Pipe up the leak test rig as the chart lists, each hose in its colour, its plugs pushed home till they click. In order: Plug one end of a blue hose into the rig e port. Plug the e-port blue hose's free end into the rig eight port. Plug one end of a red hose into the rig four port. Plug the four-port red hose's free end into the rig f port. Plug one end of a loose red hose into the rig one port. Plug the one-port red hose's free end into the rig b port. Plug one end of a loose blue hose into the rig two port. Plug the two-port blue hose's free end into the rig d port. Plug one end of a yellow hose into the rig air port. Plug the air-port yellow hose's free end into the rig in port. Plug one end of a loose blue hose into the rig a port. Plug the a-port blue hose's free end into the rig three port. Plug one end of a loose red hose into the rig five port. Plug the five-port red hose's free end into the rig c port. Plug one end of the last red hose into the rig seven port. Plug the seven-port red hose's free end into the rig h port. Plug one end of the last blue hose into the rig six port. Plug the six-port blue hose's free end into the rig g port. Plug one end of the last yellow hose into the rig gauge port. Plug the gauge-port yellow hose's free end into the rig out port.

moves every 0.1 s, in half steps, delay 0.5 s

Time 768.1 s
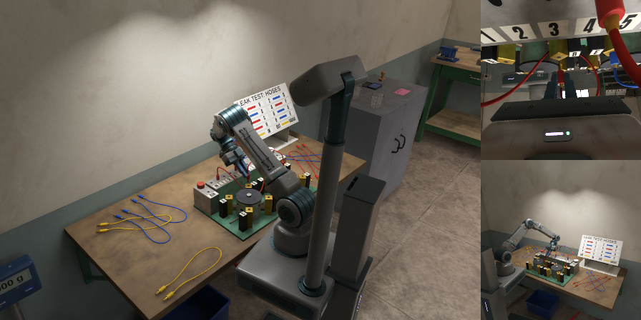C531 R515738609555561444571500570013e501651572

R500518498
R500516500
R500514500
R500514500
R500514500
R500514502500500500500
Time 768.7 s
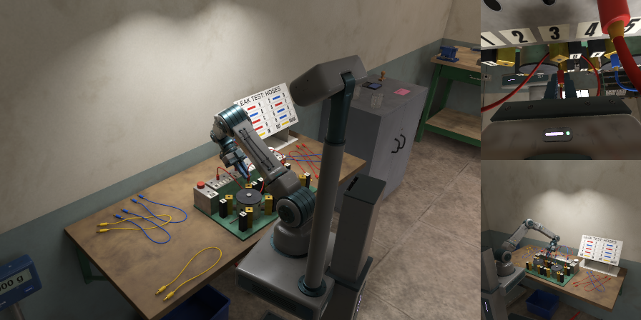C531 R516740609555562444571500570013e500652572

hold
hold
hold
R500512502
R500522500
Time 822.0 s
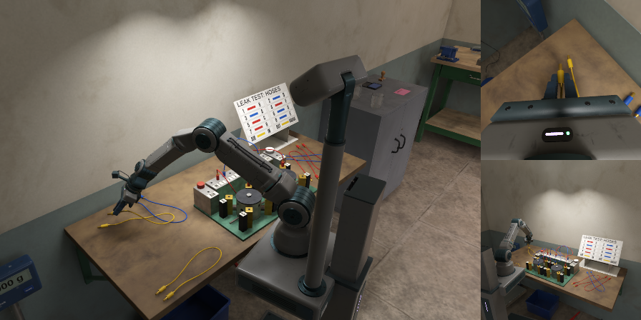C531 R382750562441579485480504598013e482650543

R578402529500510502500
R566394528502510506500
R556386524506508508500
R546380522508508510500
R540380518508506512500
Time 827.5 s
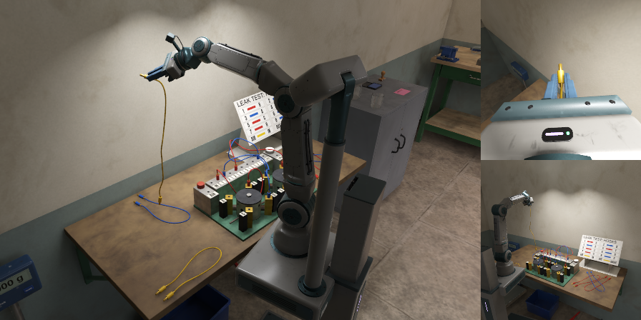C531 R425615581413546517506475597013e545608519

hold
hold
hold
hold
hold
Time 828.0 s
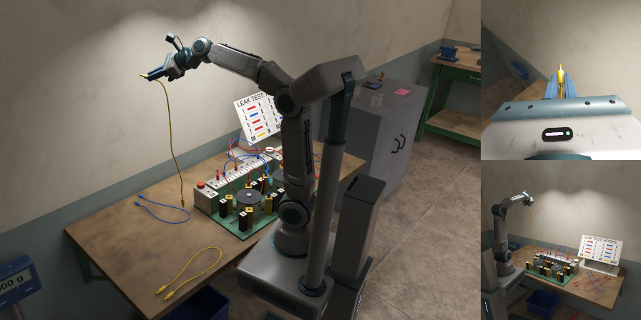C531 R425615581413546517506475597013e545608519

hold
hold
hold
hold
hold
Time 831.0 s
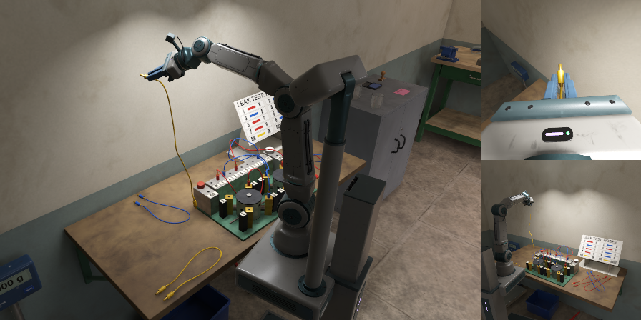C531 R425615581413546517506475597013e545608519

hold
hold
hold
R486500488510496498500
R470500474522490496500
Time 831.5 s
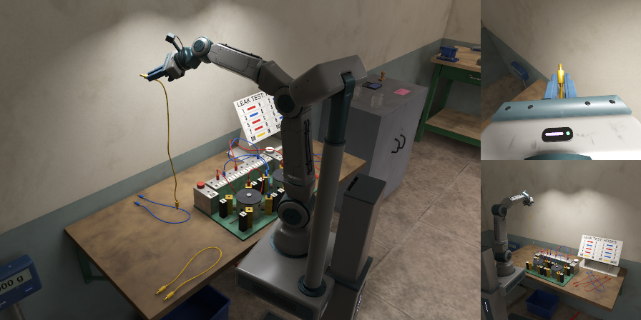C531 R425615581413546517506475597013e545608519

R444500450540484496500
R426498433554476496500
R411496419564472496500
R405498417570472496500
R407504417570472498500
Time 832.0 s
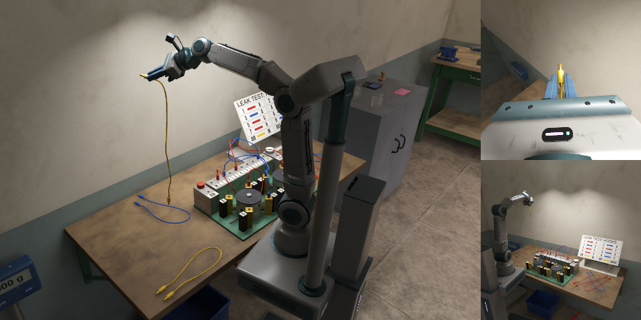C531 R424615580413546517505473596013e545609519

R417516423570472498500
R438544442568474492500
R458576460566478486500
R476604478564478482500
R488620488562478478500
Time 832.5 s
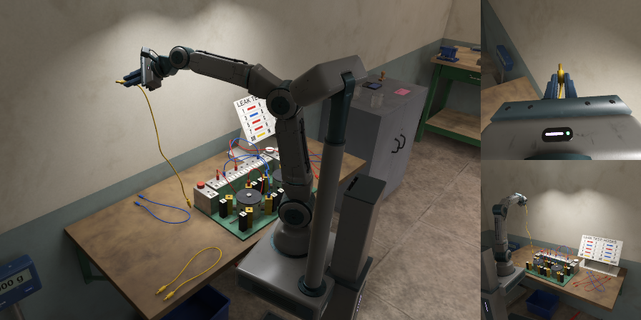C531 R405615564411541521486433573013e538610519

R500626496560476476500
R510622504558476476500
R534610516556476478500
R558598530556476480500
R578588541554476480500
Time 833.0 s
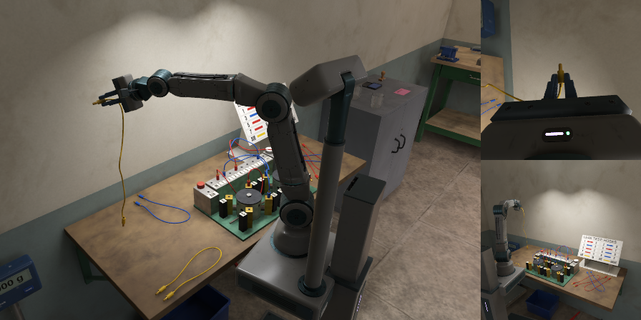C531 R391629550410537523467407519013e530611517

R586584547552476480500
R588582549548476480500
R588582549546476480500
R590582549544476480500
R588582547540474478500
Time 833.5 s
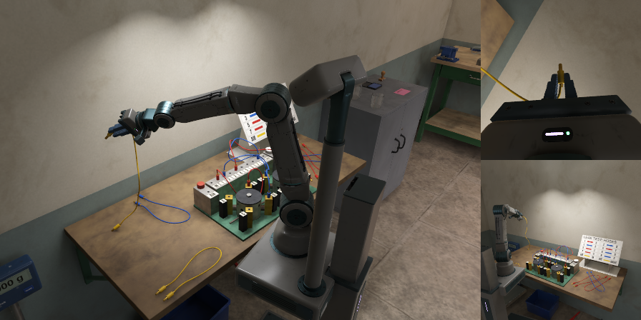C531 R396658553413542525452420464013e531611517

R588584549538474478500
R586584551534474478500
R580584553530474480500
R576584557526474480500
R576584563522474480500
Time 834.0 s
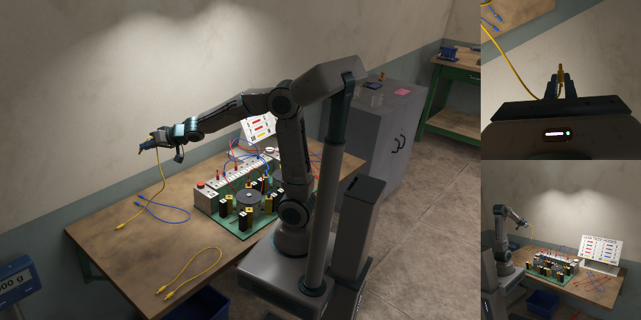C531 R418679565415546525453452426013e540609520

R578582565518474482500e466514544
R584582559514472484500
R590582549512472486500
R596582537508474488500
R594580525504478492500
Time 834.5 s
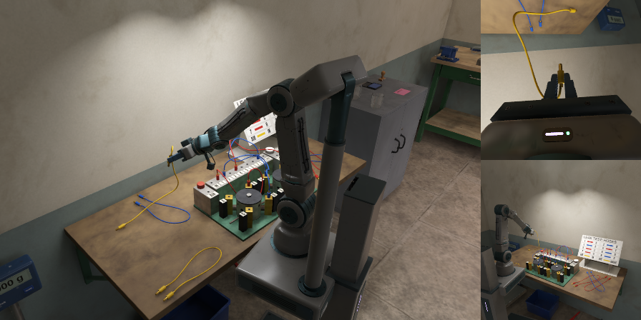C531 R439700578418554520467484407013e540610524

R574574511502482496500
R550566504500488498500
R524550500500494498500
R508534498
R500516498
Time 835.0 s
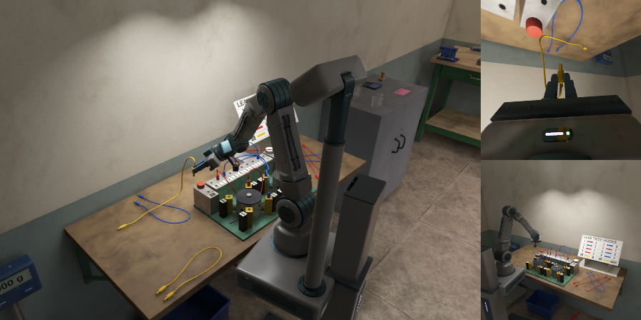C531 R461720592423563508489499401013e532614538

R500506500
hold
hold
hold
R502500500500500502500
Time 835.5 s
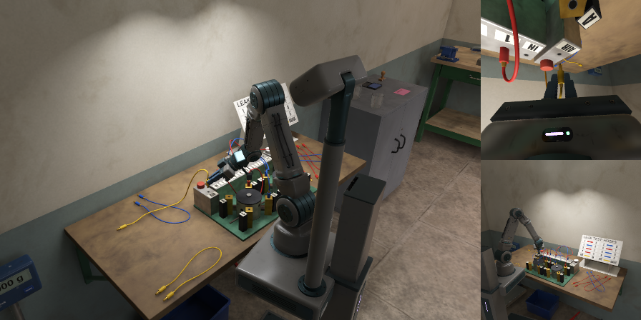C531 R473735593424565501498500400013e527620550

R504502500
R506504502500500504500
R508506502
R508508502500500504500
R506508500
R504510500
R502512500
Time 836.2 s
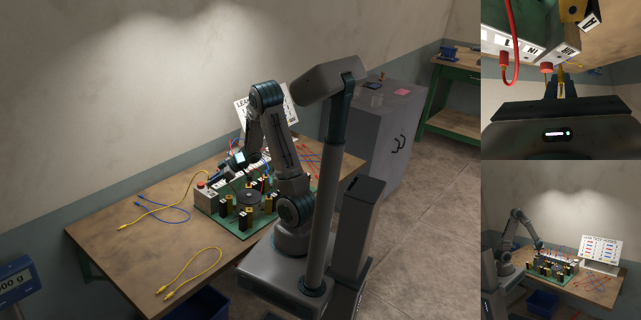C531 R473736593424564501498500400013e527620551

R500514500
R500514500
R500514500
R500514500
R500514500
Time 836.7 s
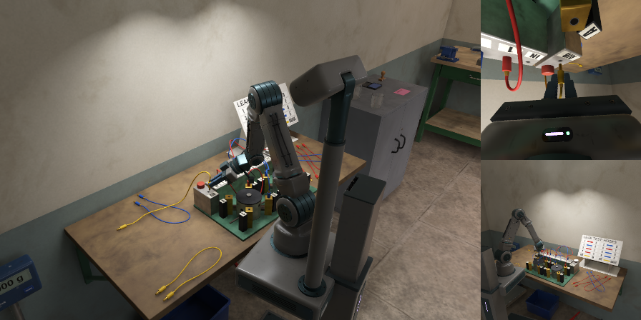C531 R475738593422563501498500400013e526622553

hold
hold
R498502500
R500490500
R500476500
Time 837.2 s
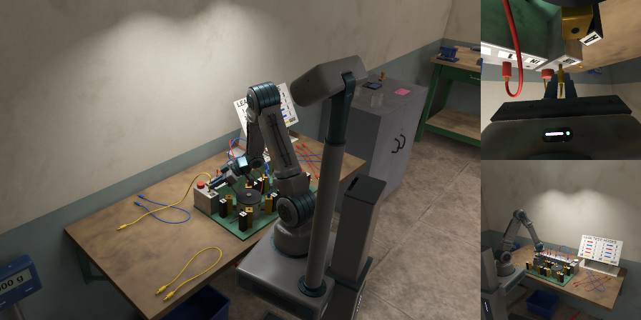C531 R475740593421561501498500400013e525624556

R500468500
R500478500
hold
hold
hold
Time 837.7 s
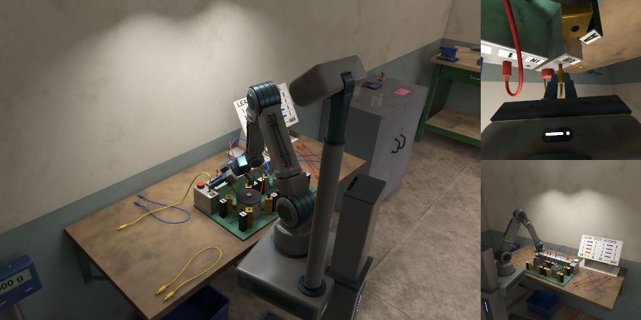C531 R475739593422563501498500400013e526623555

hold
R496506500502500504500
R494514500502500506500
R496520500500502506500
R498518500
R500516500500500502500
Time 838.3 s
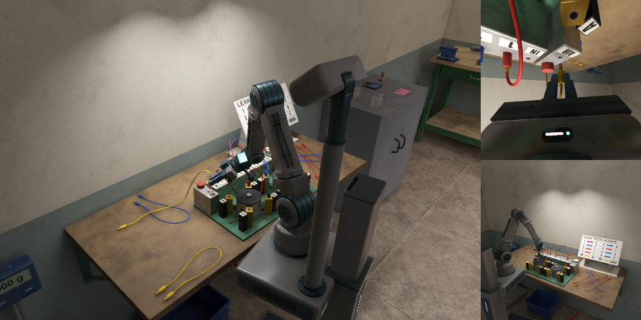C531 R475736593422563501498500400013e528621552

R498516500
R500516500
R500514500
hold
hold
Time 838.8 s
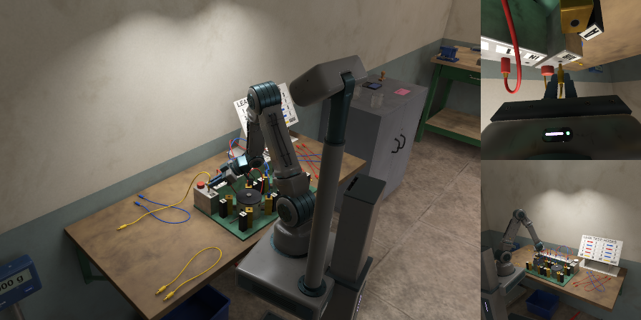C531 R474739593420560502497500400013e526623555

hold
R502504500
hold
R500510500
R500518500
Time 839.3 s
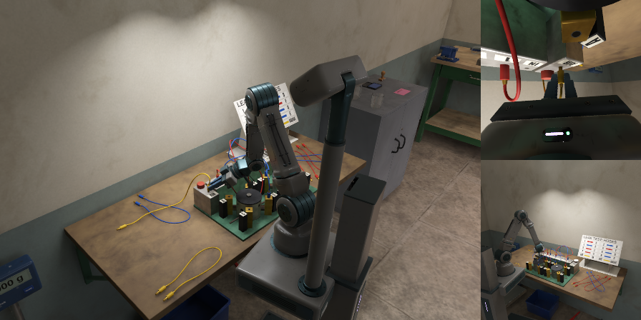C531 R474742593419559502498501400013e524625558

R500524500500500496500
R500528500500500494500
R498528500
R500524500498500492500
hold
hold
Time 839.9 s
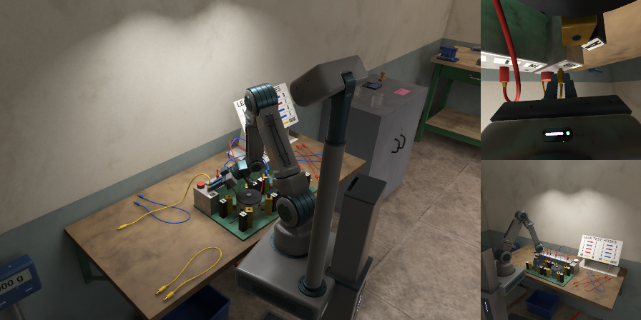C531 R474743593419558502498501400013e523626559

R502512500500502494500
R502506500500502496500
R502502500
R502498500498500498500
hold
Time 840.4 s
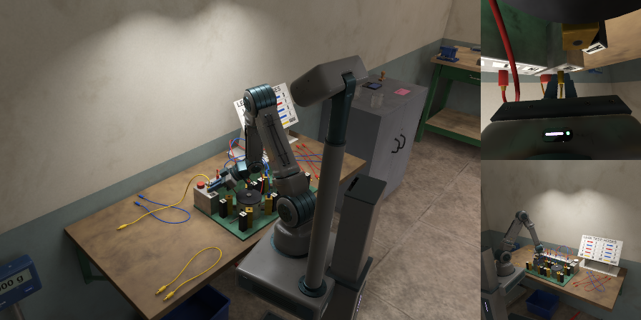C531 R473744593419559502498501400013e522627561

R502496500
hold
hold
R502496500500500500514
hold
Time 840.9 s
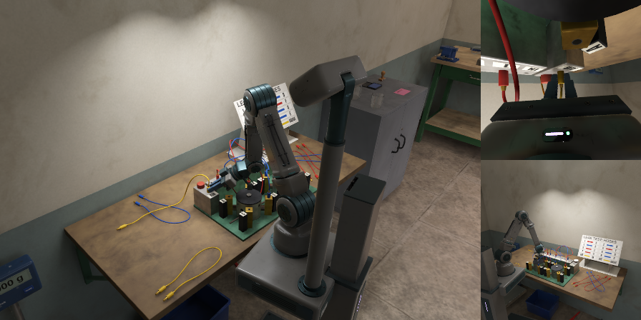C531 R473744593420560502498500400013e523627560

hold
hold
R504496500
R514486498
R528466498
R540442498
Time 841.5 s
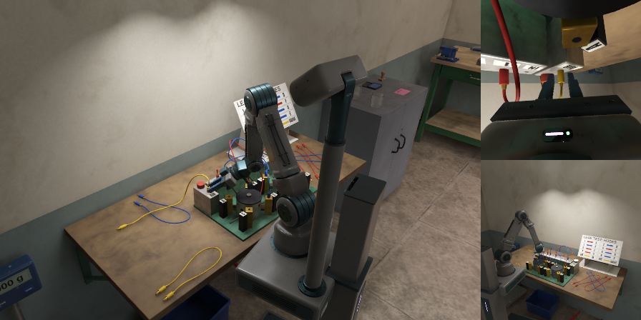C531 R474744593420560502498500400027e523626559

R540420512
R530408534500502500500
R500414546500510500509
R462436542498518500500
R424462525496526500500
R394486509494532500500
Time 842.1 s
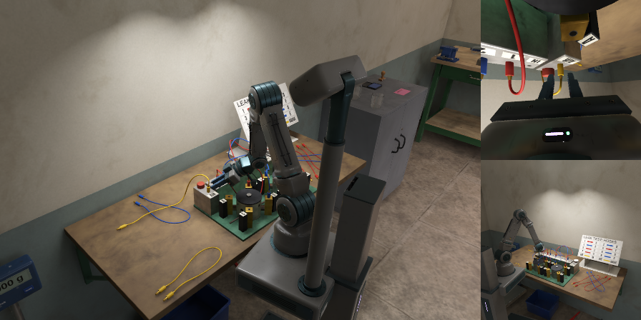C531 R478737593420560502498500400027e528622555

R384496487492538500500
R388502467490538498500
R404502451488540496500
R418502445486540496500
R428502443480540498500
